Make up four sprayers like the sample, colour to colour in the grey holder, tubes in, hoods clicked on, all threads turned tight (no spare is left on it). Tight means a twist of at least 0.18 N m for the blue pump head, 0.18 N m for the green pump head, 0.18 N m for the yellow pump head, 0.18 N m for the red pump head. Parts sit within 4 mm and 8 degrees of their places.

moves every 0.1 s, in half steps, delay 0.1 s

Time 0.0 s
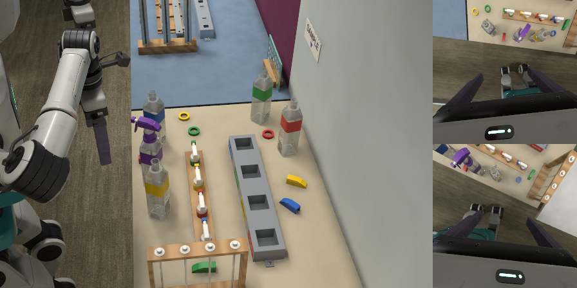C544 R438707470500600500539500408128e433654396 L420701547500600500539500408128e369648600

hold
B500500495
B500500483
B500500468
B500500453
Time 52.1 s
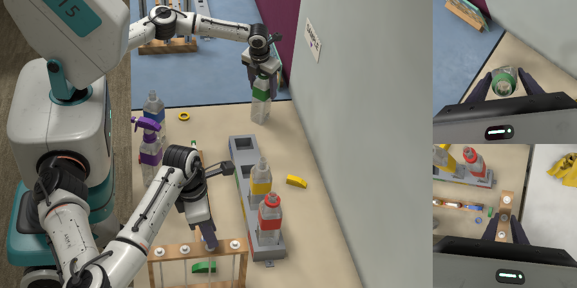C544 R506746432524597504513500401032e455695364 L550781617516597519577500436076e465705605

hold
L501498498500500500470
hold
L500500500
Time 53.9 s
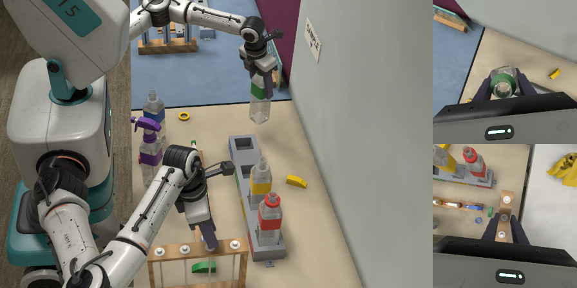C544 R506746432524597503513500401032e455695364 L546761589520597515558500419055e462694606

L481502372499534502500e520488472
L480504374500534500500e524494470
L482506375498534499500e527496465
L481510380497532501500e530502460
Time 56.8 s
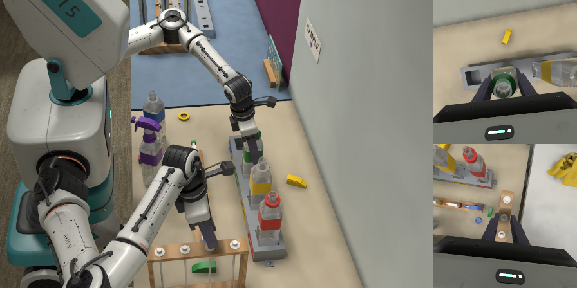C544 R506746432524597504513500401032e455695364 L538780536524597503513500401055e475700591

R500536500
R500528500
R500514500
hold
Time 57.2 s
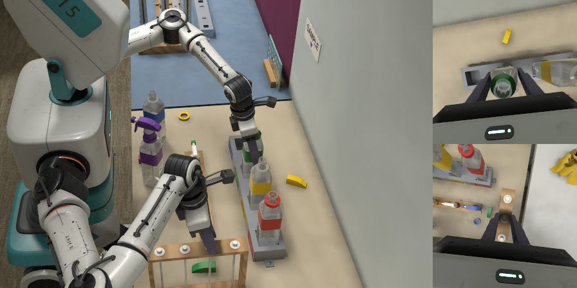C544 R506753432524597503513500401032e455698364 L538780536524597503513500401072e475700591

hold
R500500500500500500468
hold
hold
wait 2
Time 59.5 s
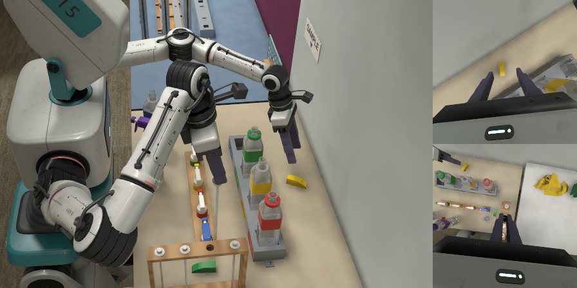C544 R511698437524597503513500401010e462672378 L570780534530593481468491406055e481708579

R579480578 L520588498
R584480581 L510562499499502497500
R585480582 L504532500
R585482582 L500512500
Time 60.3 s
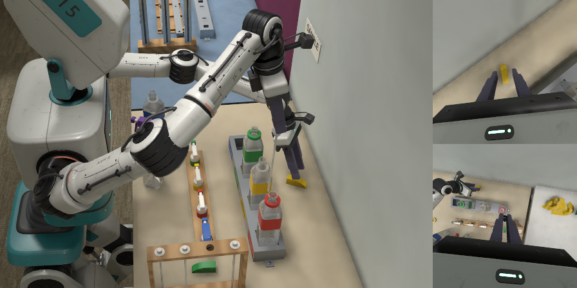C544 R544693470523597503513500401010e481660418 L574797534531592478462491408042e482721570

R508520505
hold
hold
hold
R502514501
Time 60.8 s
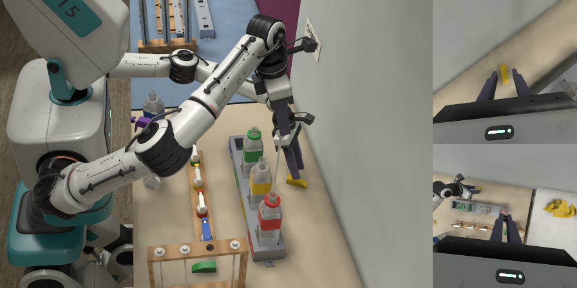C544 R546696472524597503513500401010e482662419 L574797534531592478462491408042e482721570

R502528501
R502538501
R500548500
R500568500
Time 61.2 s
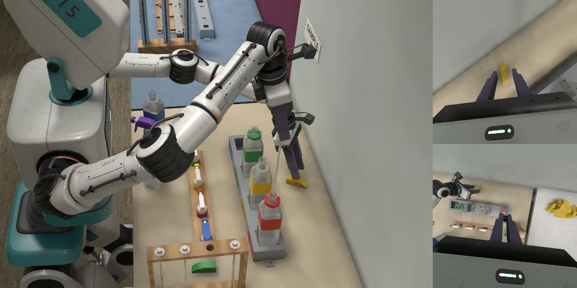C544 R546701472524597503513500401010e483664417 L574797534531592478462491408042e482721570

R501588498e510526469
R501598498e509530470
R497600501e512534474
R497602501e514536478
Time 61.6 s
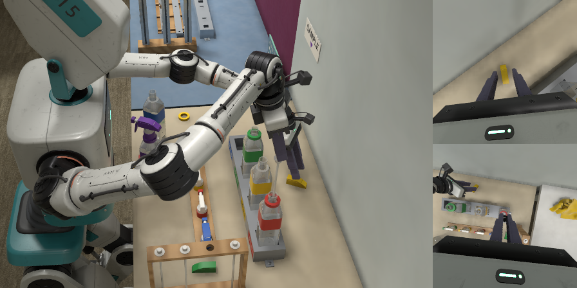C544 R546720472525597503513500401010e486670411 L574797534531592478462491408042e482721570

R500598500e513534482
R500586500
R500568500
R500546500
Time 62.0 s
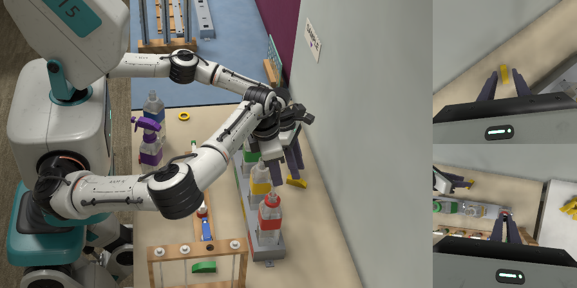C544 R546741472524597503513500401010e488677407 L574797534531592478463491408042e482721570

R500528500
R500520500
R499518497
R500510500
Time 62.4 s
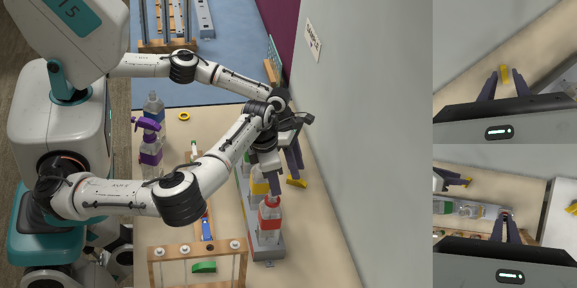C544 R546749472524597503513500401010e490681406 L574797534531592478462491408042e482721570

hold
R500504500
hold
R500500500
hold
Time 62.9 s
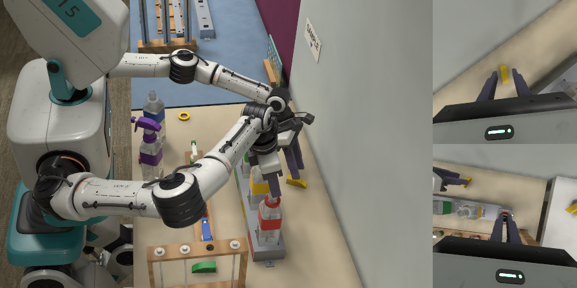C544 R546750472524597503513500401010e490681406 L574797534531593478462491408042e482721570

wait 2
R500500500500500500518 L500522500
L499544502
L499548502
L500536500
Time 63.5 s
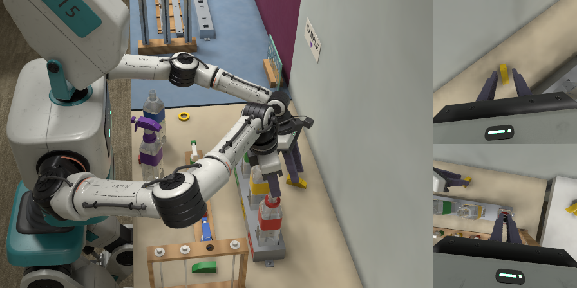C544 R546750472524597503513500401016e490681406 L574802534531593478462490408042e482724569

R500500500 L499522497
hold
hold
L500500500500500500468
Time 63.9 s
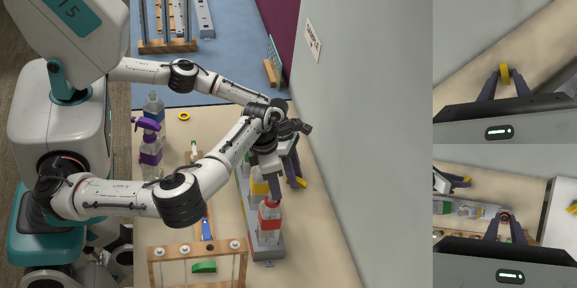C544 R546750472524597503513500401028e490681406 L574807534531592478462491408042e482727566

hold
L500500500
hold
hold
hold
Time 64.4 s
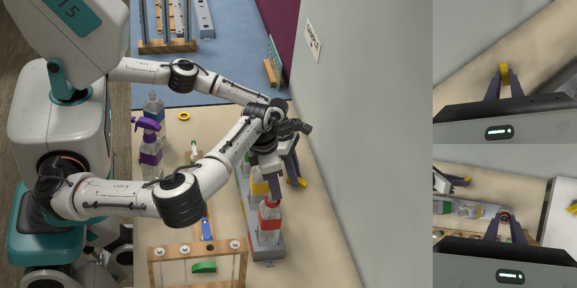C544 R546750472524597503513500401028e490681406 L574807534531592478463490408020e482727566

hold
hold
R500472500 L500474500
R500442500 L500442500
R500434500 L499412502
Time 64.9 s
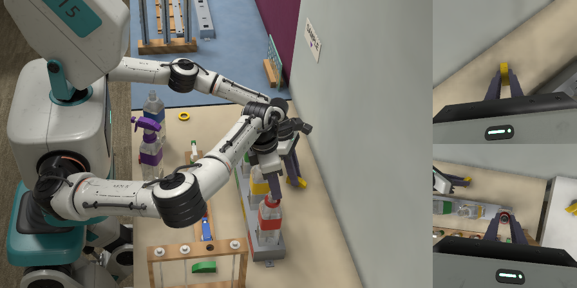C544 R546747472524597504513500401028e490680406 L574805534531592478462491408020e482726568

R500444500 L496396500500502500500e496440536
R500468500 L491388499500504500500e495434535
Re497496501 L485384498500506500500e495436527
R500500500 L481384497499508502500e492440523
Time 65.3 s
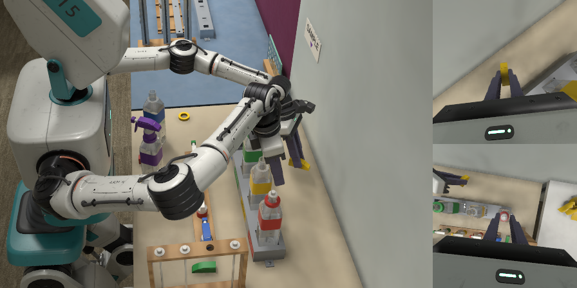C544 R546736472524597504513500401028e488676407 L573783534532592478461491408020e482714575

L473386497501510503500
L463390495502514501500
L449396494503520499500
L430410494503528499500e471454546
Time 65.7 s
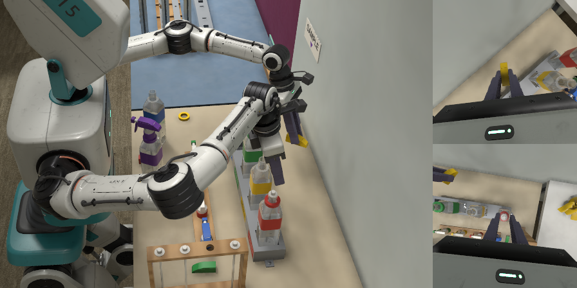C544 R546736472524597503513500401028e488676407 L567758533530592476454492411020e479701581

L411430491502534501500e467464552
L395462490502540501500e461484563
L384492488503544499500e458500566
L381516486503546499500e458514563
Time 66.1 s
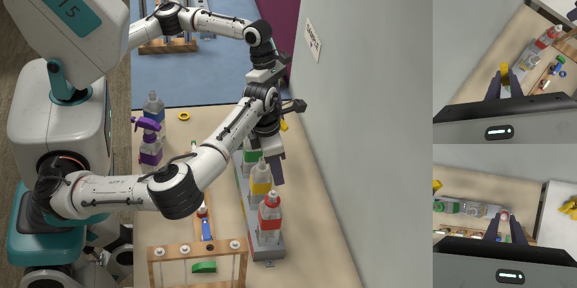C544 R546736472524597504513500401028e488676407 L548742531525593472434495425020e472693594

L383530487502546501500e460520555
L384540488502546501500e462524549
L387548488500544500500e462526545
L396562489501540498500
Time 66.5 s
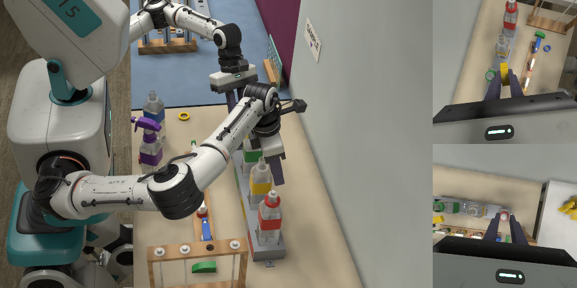C544 R546736472524597504513500401028e488676407 L522747529516593467412498452020e462697607

L405576490501538498500
R500500500 L420588492500532500500
L437598495500524500500
L455604496500516500500
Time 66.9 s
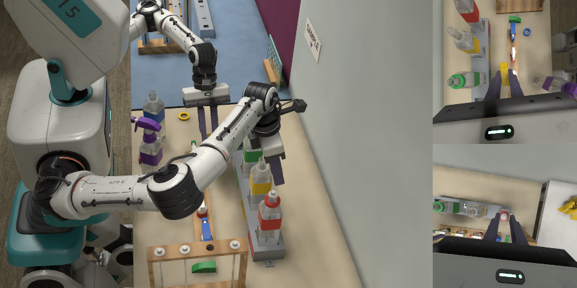C544 R546736472524597504513500401028e488677407 L502763527508593464402500478020e455705614

L472600496500510500500e496536502
L487580499500506500500
L496554500
L499528502
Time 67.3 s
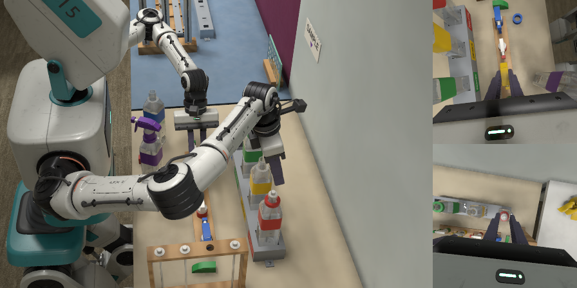C544 R546736472524597503513500401028e488677407 L495784526505593463401500487020e454714615

hold
hold
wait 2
L501500498
L501502498
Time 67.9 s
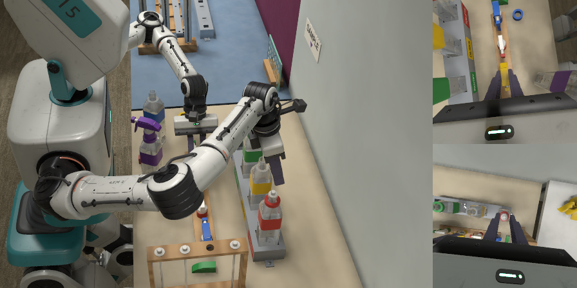C544 R546736472524597503513500401028e488677407 L494788526505593464401500487020e454715615

L500504496
L500506496
L501506498
L500508500
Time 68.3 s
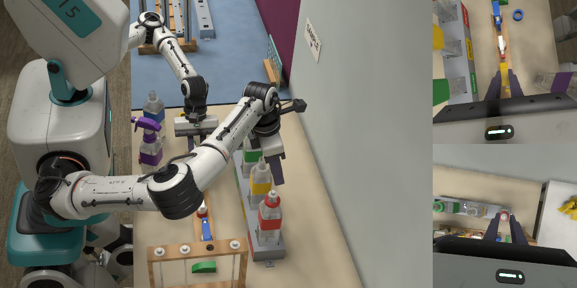C544 R546736472524597503513500401028e488677407 L495789525505593464401500487020e455716615

L500510500
L500512500
L500512500
L500510500
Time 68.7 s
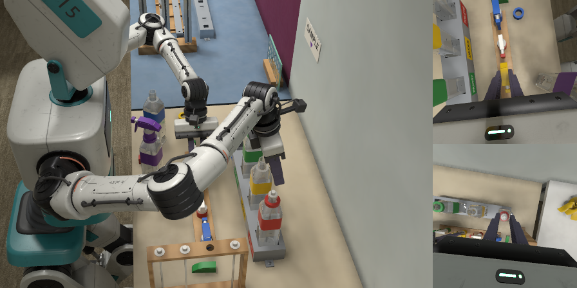C544 R546736472524597503513500401028e488677407 L495791525505593464401500487020e455717615

L500510500
L500512500
L499512502
L501510503
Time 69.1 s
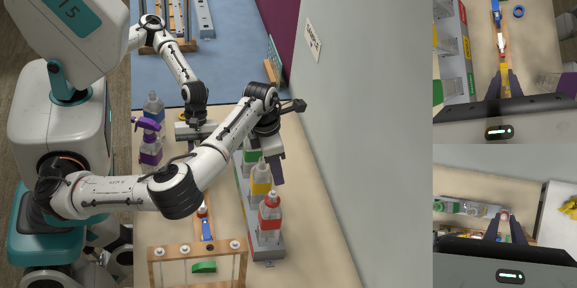C544 R546736472524597503513500401028e488677407 L495794525505593463401500487020e455718614

L501510503
L499510502
L499510502
L500512500
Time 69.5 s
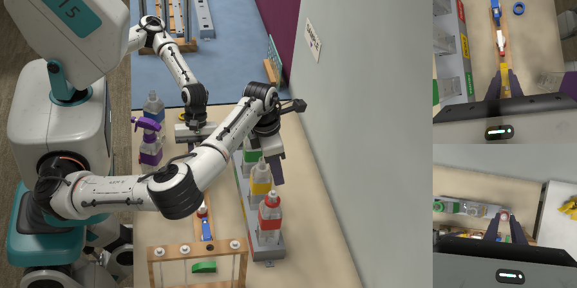C544 R546736472524597503513500401028e488677407 L495796526505593464401500487020e454719614

L500514500
L500518500
L500522500
L500526500
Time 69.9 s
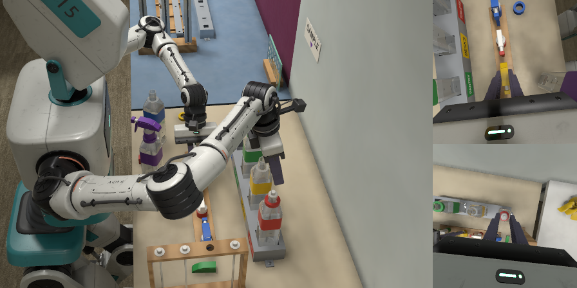C544 R546735472524597503513500401028e488676407 L495796526505593463401501487020e454719615

L500528500
L500532500
L500534500
L499530502
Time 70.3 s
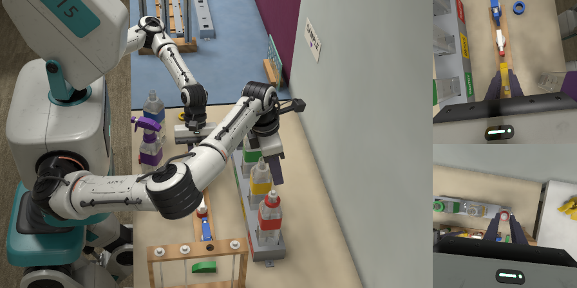C544 R546735472525597503513500401028e488676407 L495796526505593463401501487020e454720615

L502502501500500500500
L502502501502500501500
hold
hold
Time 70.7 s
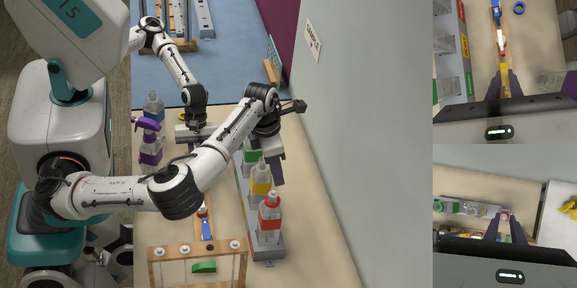C544 R546736472524597503513500401028e488677407 L495796526505593463401500487020e454720615

hold
hold
R500502500 L498502499500500500516
hold
hold
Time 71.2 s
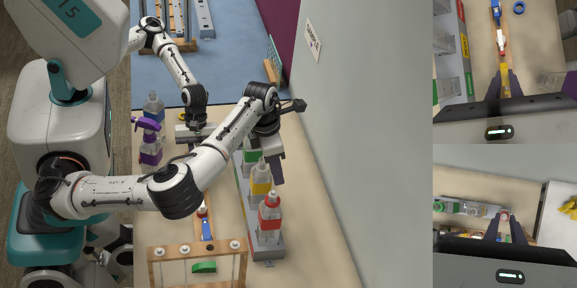C544 R546736472524597503513500401028e488677407 L495796526505593463401501487020e454720615

hold
R500500500499500502500 L500498500
R498492499497500512500 L500476500
R494484498497500524500 L502448501
